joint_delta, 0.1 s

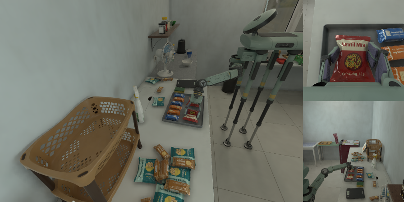R joints -81 105 109 51 102 54 -61, 637 739 931, 18 69 -70, 98 -17 9, 77. Torso joints 617. Base. Camera 669 1585 1627, 26 -79 -56, -96 -26 -7

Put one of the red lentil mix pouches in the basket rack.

R500500500501501499499490 B500500500
